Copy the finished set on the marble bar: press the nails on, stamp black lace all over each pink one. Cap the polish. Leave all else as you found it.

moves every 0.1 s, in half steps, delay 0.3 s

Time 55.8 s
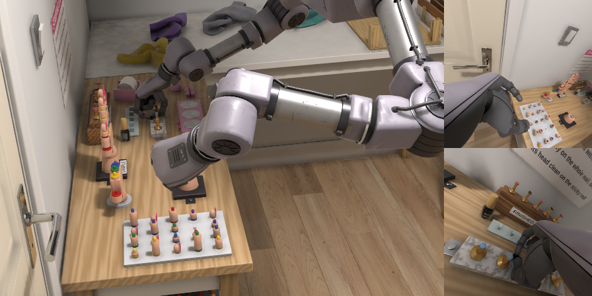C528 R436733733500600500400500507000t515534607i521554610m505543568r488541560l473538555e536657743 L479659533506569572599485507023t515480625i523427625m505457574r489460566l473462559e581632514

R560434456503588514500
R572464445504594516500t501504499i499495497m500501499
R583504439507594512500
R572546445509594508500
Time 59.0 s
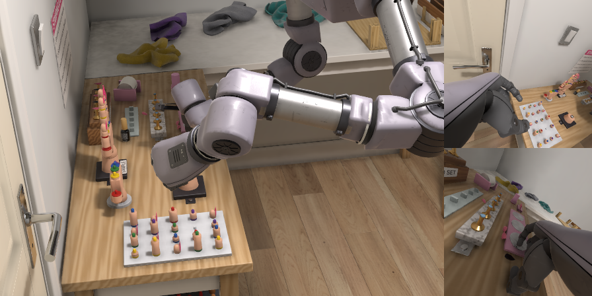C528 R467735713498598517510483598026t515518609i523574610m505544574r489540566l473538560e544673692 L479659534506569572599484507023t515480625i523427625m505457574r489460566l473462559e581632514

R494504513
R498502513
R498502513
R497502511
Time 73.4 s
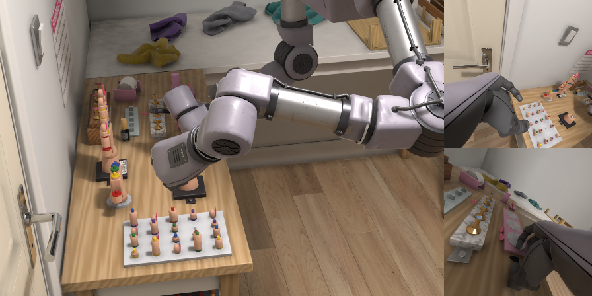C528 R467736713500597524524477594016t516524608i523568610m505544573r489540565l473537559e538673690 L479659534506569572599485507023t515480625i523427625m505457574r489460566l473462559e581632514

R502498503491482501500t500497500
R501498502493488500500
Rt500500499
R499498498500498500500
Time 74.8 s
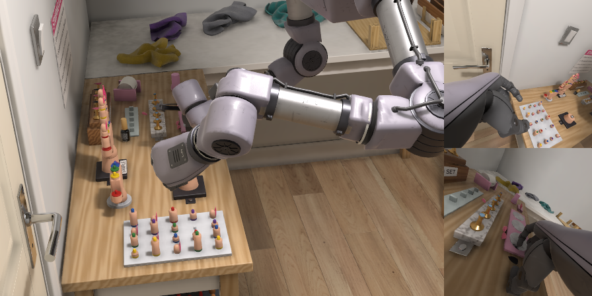C528 R467736714497598517509483598025t515518608i523574610m505543574r489540566l473537559e544673693 L479659534506569572599485507023t515480625i523427625m505457574r489460566l473462559e581632514

R500500512
R499500510
R499500505
R500498504
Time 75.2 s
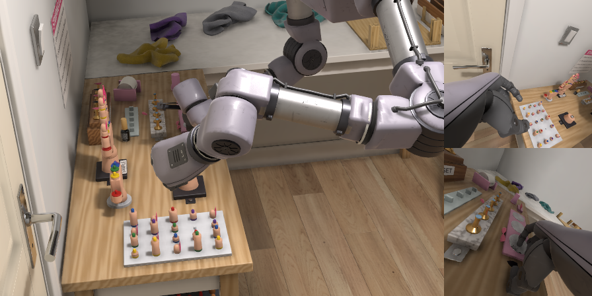C528 R467736717497598517509483598025t515518608i523574609m505543574r489540566l473537559e544672695 L479659533506569572599485507023t515480625i523427625m505457574r489460566l473462559e581632514

hold
R499496503
R499496503
R500496504
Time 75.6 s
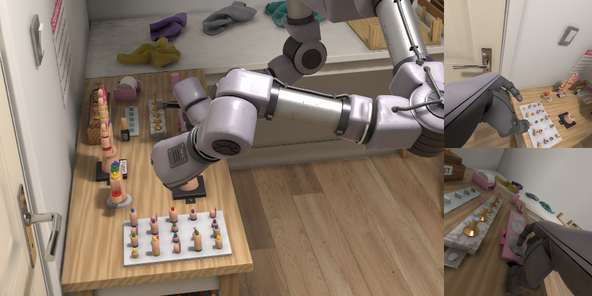C528 R467736718497598517509483598026t515518608i523574610m505543574r489540566l473537559e544672697 L479659533506569572599485507023t515480625i523427625m505457574r489460566l473462559e581632514

R501496506
R500496507
R499498505t501501500
R499498505
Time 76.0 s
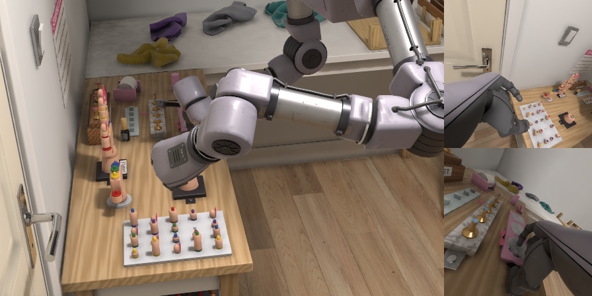C528 R467735718497598517509483598026t515518608i523574610m505543574r489540566l473537559e544672697 L479659533506569572599485507023t515480625i523427625m505457574r489460566l473462559e581632514

R499498505
R499498505
R499498505
R499498505
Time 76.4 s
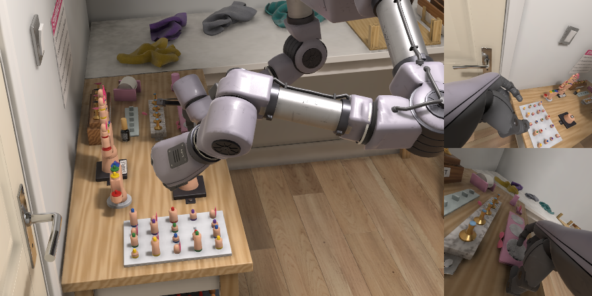C528 R467735720497598517509483598025t516519608i523574610m505543574r489540566l473537559e544672698 L479659534506569572599485507023t515480625i523427625m505457574r489460566l473462559e581632514

R500498507
R502496508t500501500
R515494505
R527494503
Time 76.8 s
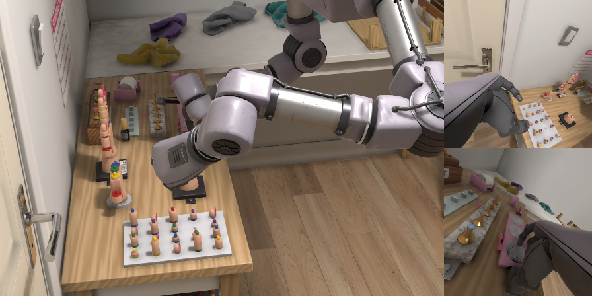C528 R467734721497598517509483598026t516518608i523574610m505543574r489540566l473537559e544672699 L479659533506569572599485507023t515480625i523427625m505457574r489460566l473462559e581632514

R532504503
R525512504
R504512502
R483506498
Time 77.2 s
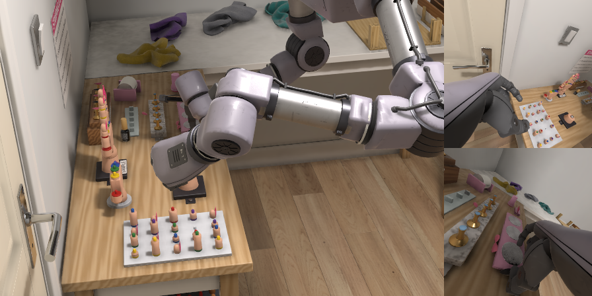C528 R470733722497598517509483598025t516519608i523574610m505543574r489540566l473537559e547672701 L479659534506569572599485507023t515480625i523427625m505457574r489460566l473462559e581632514

R472502495
R470502496
R470502496t501499501
R472504495
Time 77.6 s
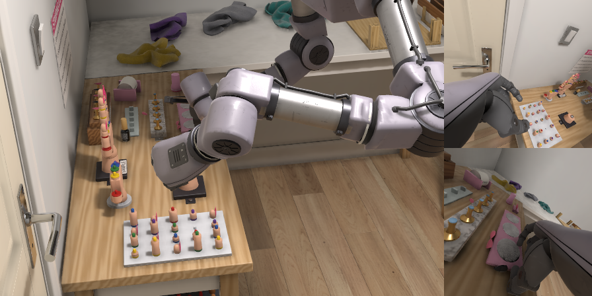C528 R471735722497598517509483598025t515519607i523574610m505543574r489540566l473537559e548671701 L479659534506569572599484507023t515480625i523427625m505457574r489460566l473462559e581632514

R472506495t501498502
R472508495
R472508495
R475506496t501500502i500498500
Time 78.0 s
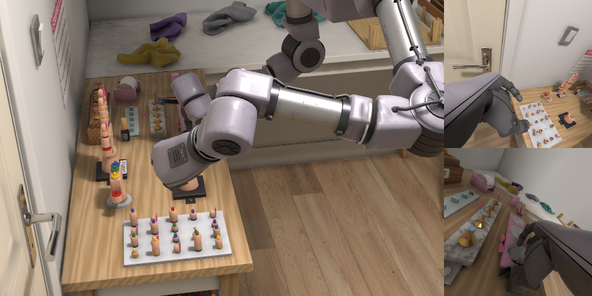C528 R465735721497599517509483598024t515520607i523574610m505543574r489540566l473537559e543672700 L479659534506569572599485507023t515480625i523427625m505457574r489460566l473462559e581632514

R486490496t501504502i500495500
R499476498499498498500t501504501
R512478497496484498500t500504500i499495500
R520488495493470495500i500495500
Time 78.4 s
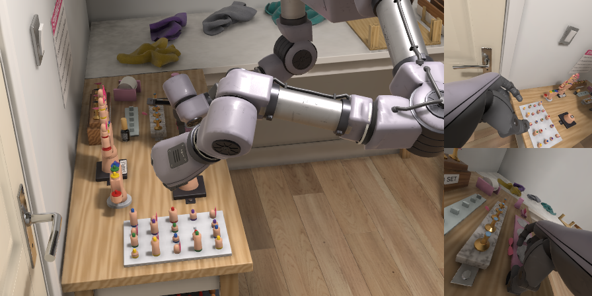C528 R460735720497599517509484598024t515520607i523574610m505543574r489540566l473537559e538673698 L479659534506569572599485507023t515480625i523427625m505457574r489460566l473462559e581632514

R526498492490464494500i500495500
R527500491488462495500t500501500
R528500493488462495500t500502500
R528502493488462495500t500503500
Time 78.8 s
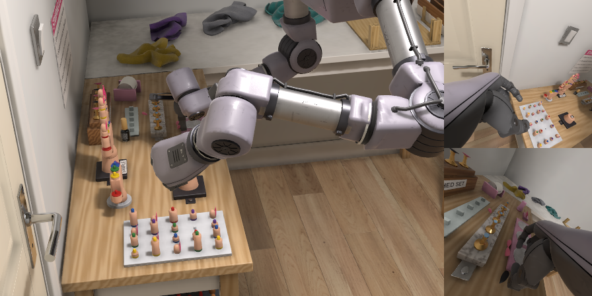C528 R462731719498599513498486599016t516524608i523568610m505543574r489540566l473537559e543672700 L479659534506569572599484507023t515480625i523427625m505457574r489460566l473462559e581632514

R524500493489466497500t500501499i500498499
R519500494490472499500t500503498i499496498m500500498r500500498l500500498
R510500497495484499500t500501500i500501500m500500501r500500501l500501500
Ri500502501m500500501r500500501l500500501
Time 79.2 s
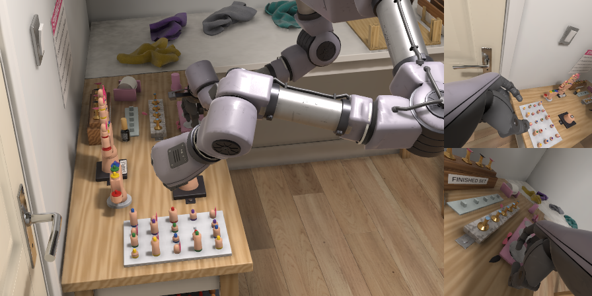C528 R468731717499600505470495595013t516526609i522564609m505543574r489540566l473537559e555669704 L479659534506569572599484507023t515480625i523427625m505457574r489460566l473462559e581632514

R500500500m500500501l500500501
hold
hold
hold
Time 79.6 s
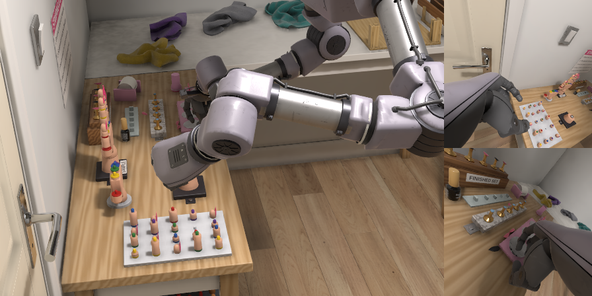C528 R470731716500600500458500591011t516528608i522564609m505543574r489540566l473538559e560667707 L479659534506569572599485507023t515480625i523427625m505457574r489460566l473462559e581632514

R494502497500490500500
R485506495500476500500
R472510491500458500500
R460514486500442500500
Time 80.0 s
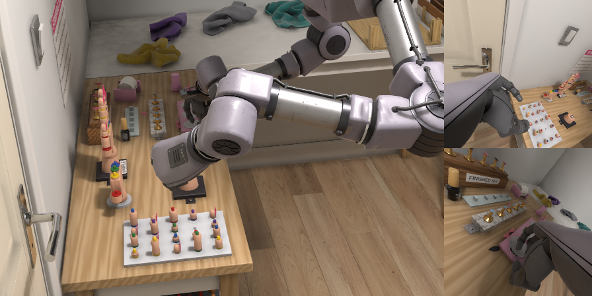C528 R470731716500600500458500591011t516528608i522565609m505543574r489540566l473538559e560667707 L479659534506569572599485507023t515480625i523427625m505457574r489460566l473462559e581632514

R460516486498442501500
R469518490498454501500
R484520496500474500500
R494520497t500502500i500498500
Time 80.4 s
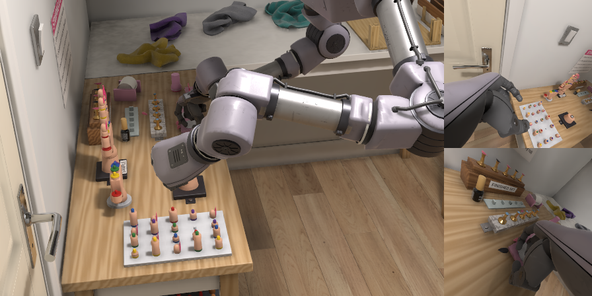C528 R465733714501600500435500576011t516528608i522565610m505543574r489540566l473538559e560667710 L479659534506569572599484507023t515480625i523427625m505457574r489460566l473462559e581632514

R499512498t500506500i500495500
R500504500498500501500t500505500
R502504499i500496500
Ri500496500
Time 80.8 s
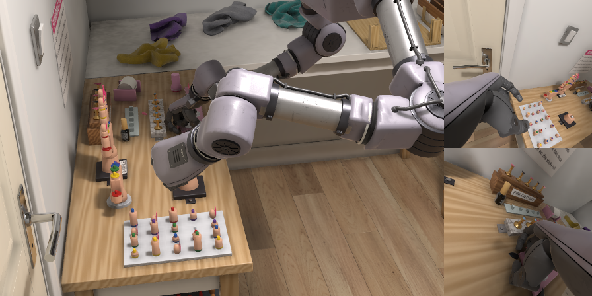C528 R461737713501600501420500559010t516529608i522564609m505543574r489540566l473538559e558667713 L479659534506569572599485507023t515480625i523427625m505457574r489460566l473462559e581632514

Rt500501500i500496500
Rt500502501i500496501
Rt500503501i500496501
Rt500499500i500500501
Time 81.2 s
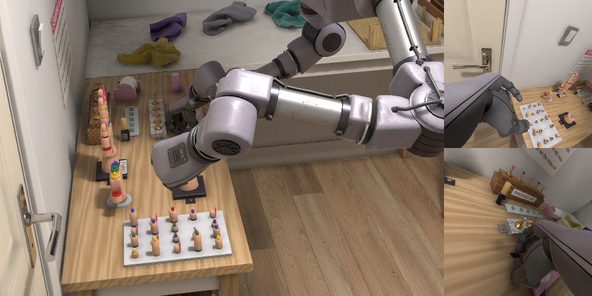C528 R460738713500600500419500559003t515534608i522559609m505543574r489540566l473538559e558667713 L479659534506569572599485507023t515480625i523427625m505457574r489460566l473462559e581632514

Rt501501499i500498499m500500499r500500499
Rt501504498i500496497m500500497r500500497l500500498
Rt501506498i500495497
Rm500500497r500500497l500500497
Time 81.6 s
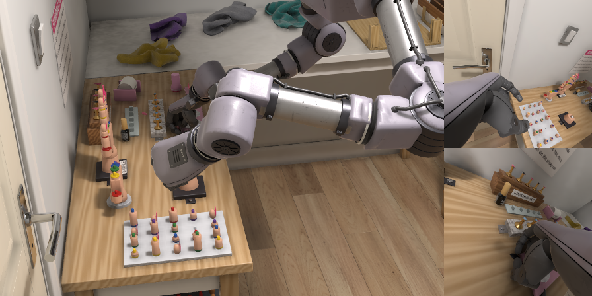C528 R460737713500600500419500559000t515534609i522556610m505543574r489540566l473538559e558667713 L479659534506569572599485507023t515480625i523427625m505457574r489460566l473462559e581632514

Rt501507498i500494497m500500497r500500497
Rm500500497l500500498
Rm500500497r500500497l500500498
hold
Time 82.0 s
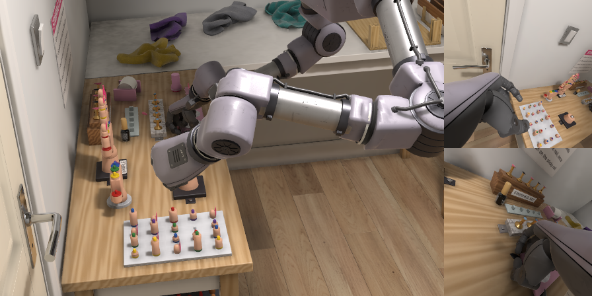C528 R460738713500600500419500559001t515534608i522556609m505544571r489540563l473538557e558667713 L479659534506569572599485507023t515480625i523427625m505457574r489460566l473462559e581632514

R503502501m500500497r500501497l500500498
R503492501
R499480503500504500500m500500497r500501497l500501498
R487468514500524500500
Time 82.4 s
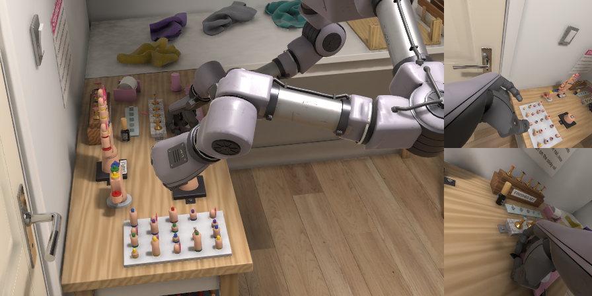C528 R460738713500600500419500559000t515534608i522556609m505544568r489540559l473538555e558667713 L479659534506569572599485507023t515480625i523427625m505457574r489460566l473462559e581632514

R472460528500548500500
R457456538500570500500m500501498r500501499l500501498
R449458548502586499500
R448460550502592499500
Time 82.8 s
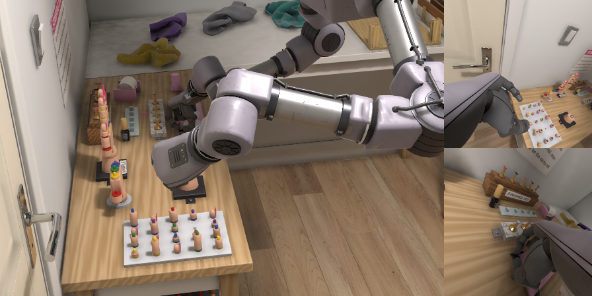C528 R459733715500600500427500568000t515534609i522556609m505544564r488542556l473539553e557667713 L479659534506569572599484507023t515480625i523427625m505457574r489460566l473462559e581632514

R449462548502586499500
R463476535502564499500
R478492522502538499500
R493502508502518499500
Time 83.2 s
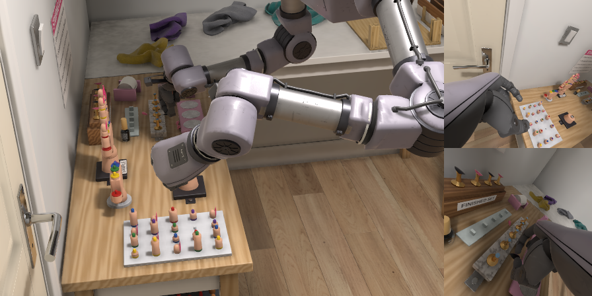C528 R449724724499600499478500597001t515534609i522556609m505545563r488543556l472539551e539671713 L479659534506569572599485507023t515480625i523427625m505457574r489460566l473462559e581632514

hold
hold
hold
hold
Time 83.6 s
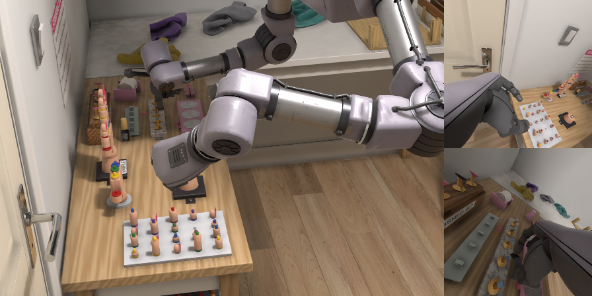C528 R445723728500600500502500600001t515534609i522556609m505545563r488543556l472539551e526671714 L479659534506569572599485507023t515480625i523427625m505457574r489460566l473462559e581632514

R492506498500496500500
R486514496500494500500
R489514497
R495512499500498500500
R497508499
R500506500t501505497i500495497l500501500
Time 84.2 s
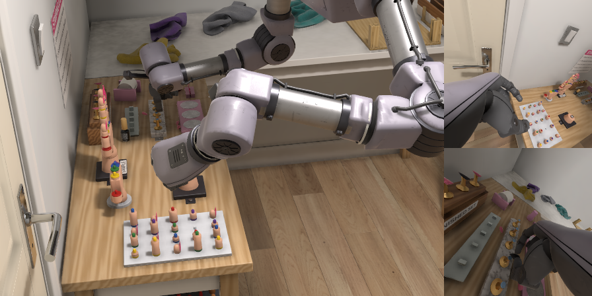C528 R443724728500600500500500600001t515534609i522556609m505545563r488543556l472539551e525671712 L479659534506569572599485507023t515480625i523427625m505457574r489460566l473462559e581632514

Rt500500499i500502502
Rt500497501i500505503l500499500
R499500503t500497501i500506503l500499500
Ri500505502
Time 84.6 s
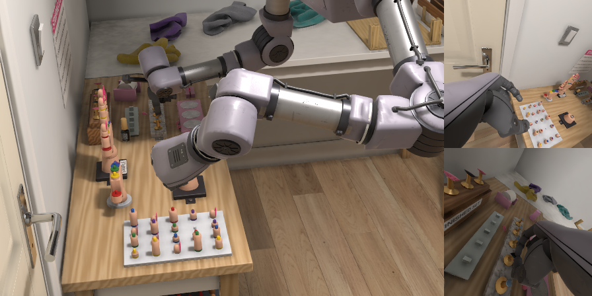C528 R443726727500600500499500600000t515537608i521551606m505545563r488543556l472540551e524671711 L479659533506569572599485507023t515480625i523427625m505457574r489460566l473462559e581632514

Rt500498500i500504501
Rt500496500i500506500m500499504r500499504l500499503
Rt500494500i501508500m500498507r500498506l500499504
Rt500496500m500498508r500498508l500499506
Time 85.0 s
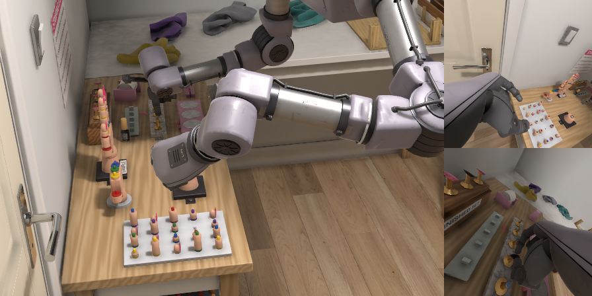C528 R443726728500600501499499600002t515534608i522556609m505545563r488543556l472539551e524671712 L479659534506569572599485507023t515480625i523427625m505457574r489460566l473462559e581632514

Rm500500506l500499505
Ri500501500m500501505r500500504l500500504
Rr500500502
hold
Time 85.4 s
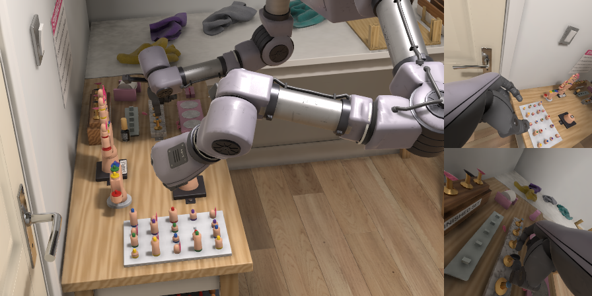C528 R443726727500600500499500600010t515529608i522564609m505543569r489541561l473538555e524671712 L479659534506569572599485507023t515480625i523427625m505457574r489460566l473462559e581632514

Rr500500501l500500501
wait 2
R499500498
Rt500502500i500498500
R499502498t500505500i499495500
hold
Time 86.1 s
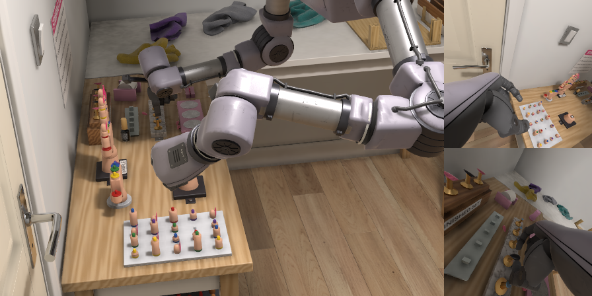C528 R443726727500600500499500600011t515528608i522565609m505544574r489540566l473538559e524671712 L479659534506569572599485507023t515480625i523427625m505457574r489460566l473462559e581632514

Ri499495500
Rt500502500i499495500
Rt500502500i499495500
Rt500502500i499495500
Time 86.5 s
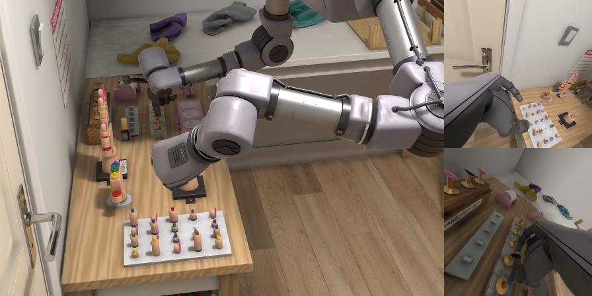C528 R442726727500600500499500600004t515532608i522560610m505544574r489540566l473538559e524671711 L479659534506569572599485507023t515480625i523427625m505457574r489460566l473462559e581632514

Rt500503500i499495500
Rt500500499i500499499
Rt501502498i500497497m500500499r500500499l500500499
Rt501502498i500498498m500500498r500500498
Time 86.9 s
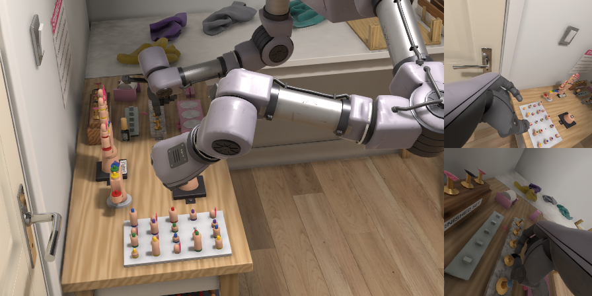C528 R442726727500600501499499600000t515534609i522555610m505544574r489540566l473538559e524671711 L479659534506569572599485507023t515480625i523427625m505457574r489460566l473462559e581632514

R502500499t500501500i500499500m500500499r500500499
Rt499499501i500500501m500500501r500500501l500500501
Ri500501501l500500501
Rt500498501i500501501
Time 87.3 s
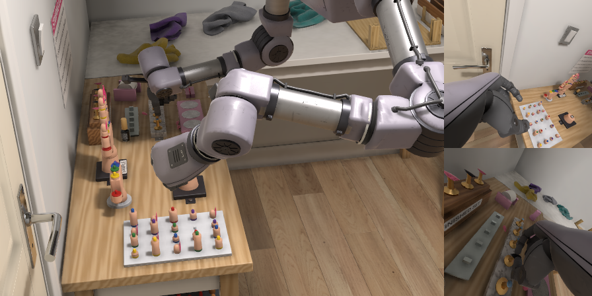C528 R442726727500600500499500600000t516535608i522554609m505544573r489540565l473538559e524671711 L479659534506569572599485507023t515480625i523427625m505457574r489460566l473462559e581632514

Rt500498501i500502501
Rt500496500i500504500
Rt500493501i501510500
R500500500500498500500t500494500i501509499
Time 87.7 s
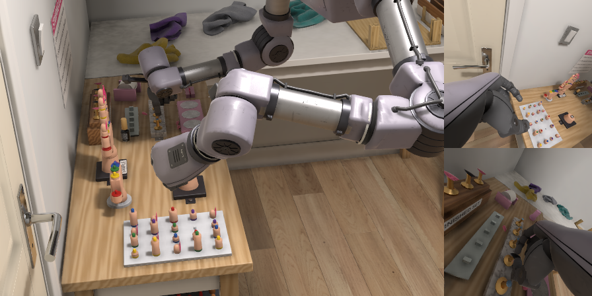C528 R442726727500600500499500600001t515534609i522555610m505544574r489540566l473538559e524671711 L479659534506569572599485507023t515480625i523427625m505457574r489460566l473462559e581632514

Rt501497500i501506500
R500500500t500500499i500501500
Rt500501499
hold
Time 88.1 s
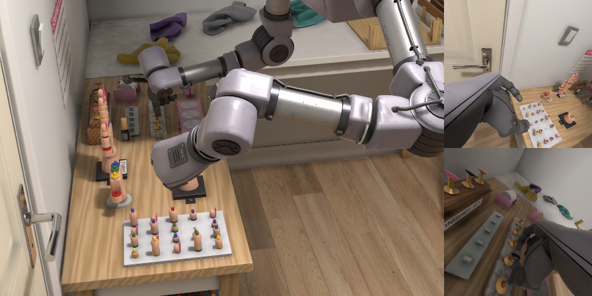C528 R443726727500600500499500600012t515527609i522564610m505544574r489540566l473538559e524671711 L479659534506569572599485507023t515480625i523427625m505457574r489460566l473462559e581632514

hold
R501492497496502500500
R500486493491504501500
R498488489482506501500
R500494484477508500500
R500502488484506500500
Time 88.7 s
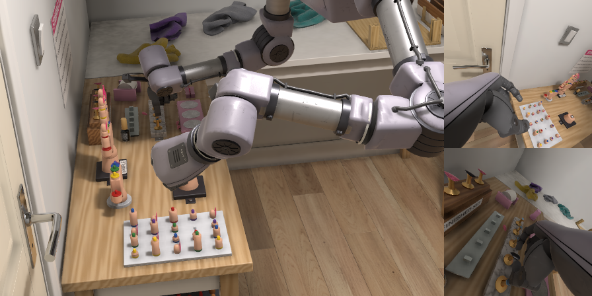C528 R443725727500600498499502600011t515528608i522564610m505544574r489540566l473538559e524671712 L479659533506569572599485507023t515480625i523427625m505457574r489460566l473462559e581632514

R500510496
R501514497
R501512497
R501512497
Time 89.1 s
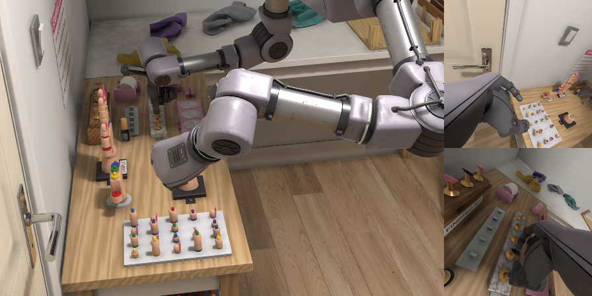C528 R442725724499599486504514599011t515528608i522564610m505544574r489540566l473538559e524670715 L479659534506569572599485507023t515480625i523427625m505457574r489460566l473462559e581632514

Ri500502502
hold
Ri500503503
Ri500504504
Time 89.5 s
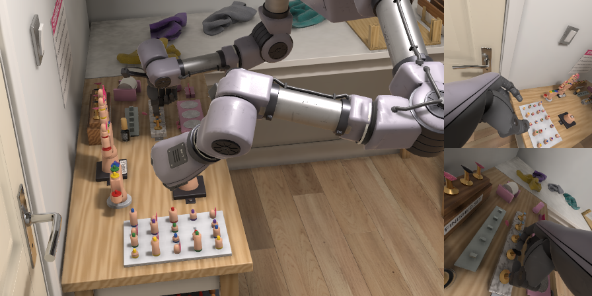C528 R442726724499599487504513599010t515528608i522562607m505544574r489540566l473538559e524670715 L479659534506569572599485507023t515480625i523427625m505457574r489460566l473462559e581632514

hold
R501508495i500505504
Ri500505505
Ri500505505
Ri500506505
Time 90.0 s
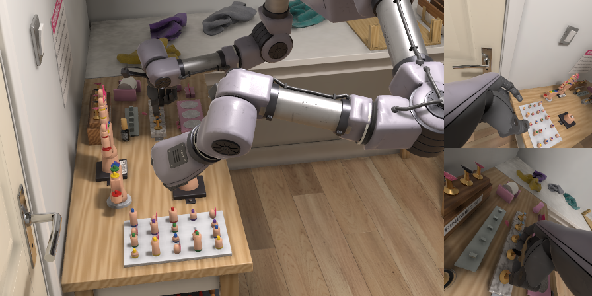C528 R442726724499599487504513599010t515528608i522563607m505544574r489540566l473538559e524670715 L479659534506569572599485507023t515480625i523427625m505457574r489460566l473462559e581632514

R501514495i500506505
R500516493
R502516492
Ri500507506
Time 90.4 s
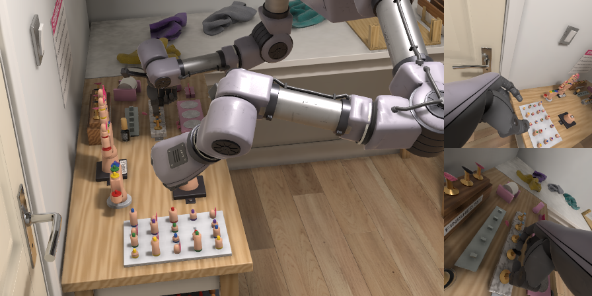C528 R442726724499599487504513599010t515528608i522563608m505544574r489540566l473538559e524670715 L479659534506569572599485507023t515480625i523427625m505457574r489460566l473462559e581632514

hold
Ri500508506
Ri500508507
hold
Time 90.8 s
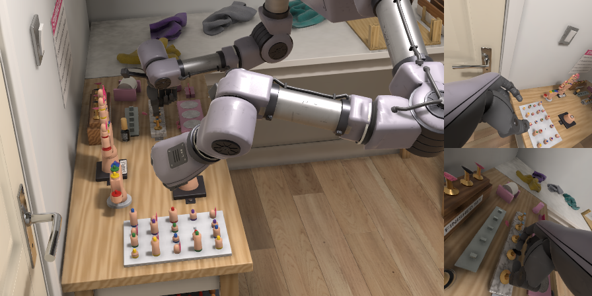C528 R442726724498599488504513599010t515528608i522563608m505544574r489540566l473538559e524670714 L479659534506569573599485507023t515480625i523427625m505457574r489460566l473462559e581632514

Ri500509507
R502516492496500498500
hold
Ri500509507
hold
R502520492i501510508
R501524490
R503524489
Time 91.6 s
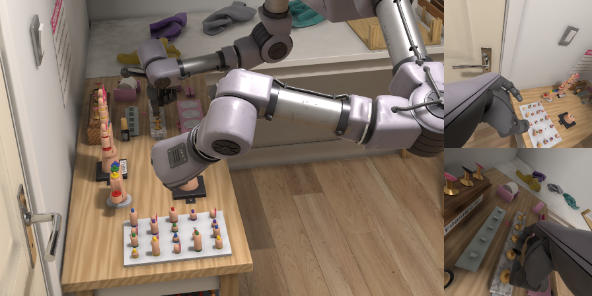C528 R442726724499599487504513599011t515528608i522564608m505544574r489540566l473538559e524670714 L479659534506569573599485507023t515480625i523427625m505457574r489460566l473462559e581632514

hold
hold
Ri501511508
hold
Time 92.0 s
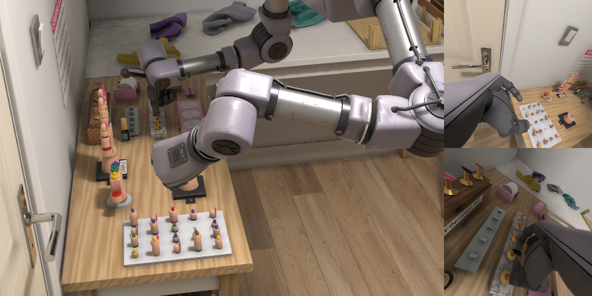C528 R442726724498599488504512599011t515528608i522564609m505544574r489540566l473538559e524670714 L478659534506569573599485507023t515480625i523427625m505457574r489460566l473462559e581632514

hold
R503506489
R503490494496496498500t500499500i501513507
R510478501494486497500t500495500i501516505
R519472512489472497500t500492500i501518501
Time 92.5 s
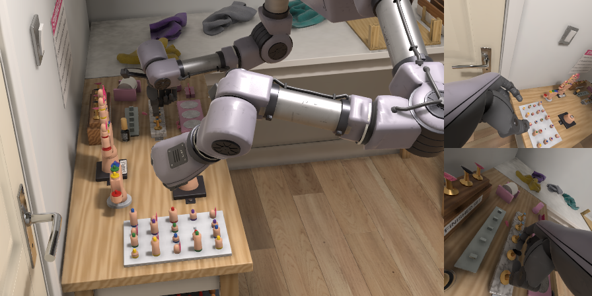C528 R442726724498599488504512599011t515528608i522564609m505544574r489540566l473538559e524670714 L479660534506569573599485507023t515480625i523427625m505457574r489460566l473462559e581632514

R532478523482446497500t500490501i500505496
R546494529475420493500t500489504i500501499
R557502532472404488500t500489508i500501504
R555504528473404485500t500488512i500503509
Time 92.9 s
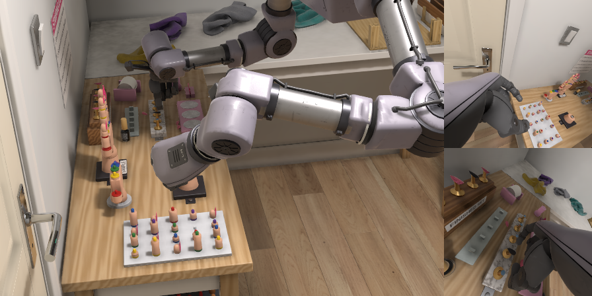C528 R445721725502598482490518598026t515522608i524583615m505544574r489540566l473538559e526669720 L479659533506569572599485507023t515480625i523427625m505457574r489460566l473462559e581632514

R548510523476406482500t500489512i500506511
R539518517479414480500t500491508i500508508
R528522512486434483500
R517522509492460491500
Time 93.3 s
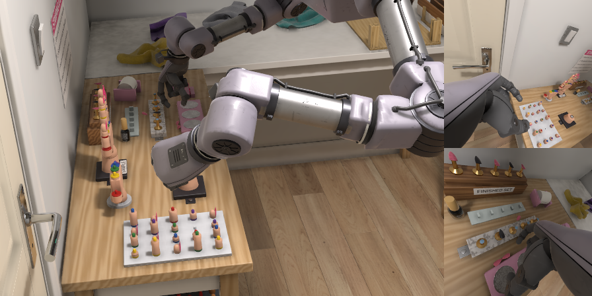C528 R457721731527593474436537567042t515508619i524585620m505544574r489540566l473538559e537652749 L479659534506569573599484507023t515480625i523427625m505457574r489460566l473462559e581632514

R508514502497482495500t500499500
R504506502
hold
hold
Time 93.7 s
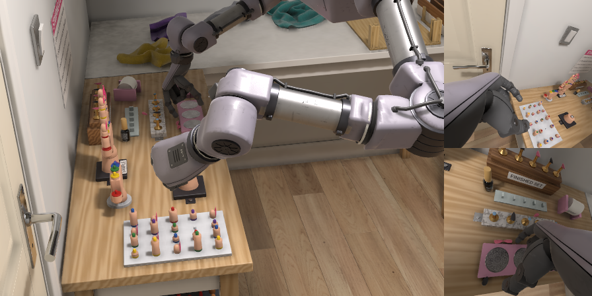C528 R463725733546587482419550532052t515501624i525592626m505544574r489540566l473538559e535642759 L479659533506569572599485507023t515480625i523427625m505457574r489460566l473462559e581632514

hold
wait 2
R499510498
R501518497
R502514487
